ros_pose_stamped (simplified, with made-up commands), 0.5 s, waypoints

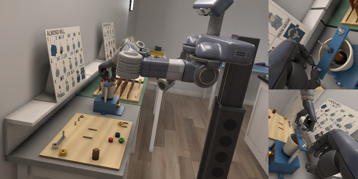R 471 -283 216, 22 48 -85, 31 79 53, 20, tips 15 30 124, 21 64 125, 4 64 125, -12 65 122, -28 67 109. L 519 -62 182, 6 3 -100, -86 50 -4, 3, tips 17 -33 107, 18 -58 109, 7 -44 67, -10 -41 60, -22 -40 54. Base. Camera 272 1210 549, 7 -95 -29, -99 -11 13
right_pose: {position: {x: 0.4708, y: -0.2832, z: 0.2164}, orientation: {x: 0.181, y: 0.944, z: 0.267, w: 0.065}}
right_gripper: {position: 0.0195}
right_thumb: {thumb_x: 0.0146, thumb_y: 0.0297, thumb_z: 0.1241}
right_index: {index_x: 0.0210, index_y: 0.0644, index_z: 0.1255}
right_middle: {middle_x: 0.0041, middle_y: 0.0640, middle_z: 0.1255}
right_ring: {ring_x: -0.0124, ring_y: 0.0646, ring_z: 0.1217}
right_little: {little_x: -0.0276, little_y: 0.0668, little_z: 0.1094}
left_pose: {position: {x: 0.5190, y: -0.0615, z: 0.1820}, orientation: {x: -0.499, y: 0.866, z: -0.002, w: 0.032}}
left_gripper: {position: 0.0028}
left_thumb: {thumb_x: 0.0174, thumb_y: -0.0332, thumb_z: 0.1066}
left_index: {index_x: 0.0182, index_y: -0.0581, index_z: 0.1086}
left_middle: {middle_x: 0.0068, middle_y: -0.0440, middle_z: 0.0674}
left_ring: {ring_x: -0.0101, ring_y: -0.0414, ring_z: 0.0600}
left_little: {little_x: -0.0215, little_y: -0.0405, little_z: 0.0543}
base: {forward: 0.0000, left: 0.0000, turn_left: 0.000}

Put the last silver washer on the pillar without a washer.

right_pose: {position: {x: 0.4709, y: -0.2831, z: 0.2163}, orientation: {x: 0.181, y: 0.945, z: 0.266, w: 0.065}}
right_gripper: {position: 0.0197}
right_thumb: {thumb_x: 0.0147, thumb_y: 0.0294, thumb_z: 0.1242}
right_index: {index_x: 0.0210, index_y: 0.0644, index_z: 0.1247}
right_middle: {middle_x: 0.0041, middle_y: 0.0648, middle_z: 0.1247}
right_ring: {ring_x: -0.0124, ring_y: 0.0646, ring_z: 0.1218}
right_little: {little_x: -0.0276, little_y: 0.0674, little_z: 0.1092}
left_pose: {position: {x: 0.5196, y: -0.0616, z: 0.1760}, orientation: {x: -0.499, y: 0.866, z: -0.002, w: 0.031}}
left_gripper: {position: 0.0006}
left_thumb: {thumb_x: 0.0174, thumb_y: -0.0362, thumb_z: 0.1047}
left_index: {index_x: 0.0194, index_y: -0.0533, index_z: 0.1061}
left_middle: {middle_x: 0.0068, middle_y: -0.0441, middle_z: 0.0670}
left_ring: {ring_x: -0.0102, ring_y: -0.0414, ring_z: 0.0600}
left_little: {little_x: -0.0211, little_y: -0.0405, little_z: 0.0543}
base: {forward: 0.0001, left: 0.0000, turn_left: 0.000}
